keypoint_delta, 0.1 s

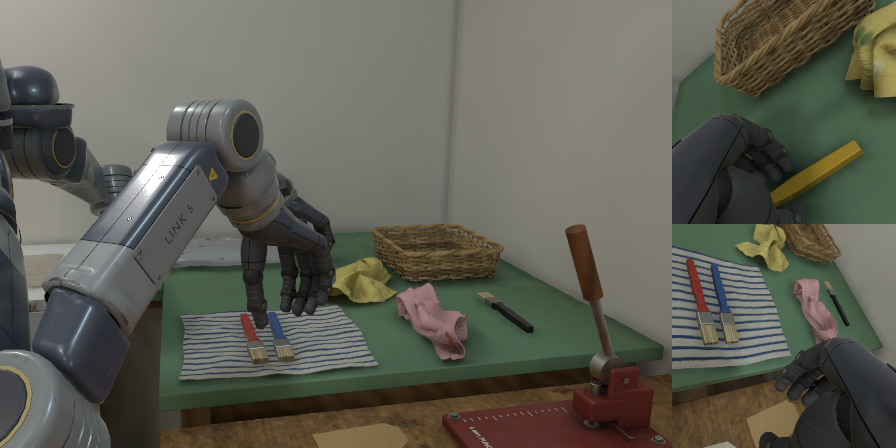R -65 253 693, 0 100 0, 51 0 86, 40, tips 15 20 124, 21 75 126, 4 74 125, -13 75 122, -27 77 109. L -47 368 1338, 0 100 0, -94 0 -34, 30, tips 15 -24 124, 21 -69 125, 4 -69 126, -13 -70 122, -27 -72 109. Base. Camera 385, 0 21 98, 100 -2 0

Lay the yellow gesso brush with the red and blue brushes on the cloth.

R500500500498500496502500504t500500500i500500500m500500500r500500500l500500500 L500502499495500499504500502i500500500m500500500r500500500l500500500 B500500500
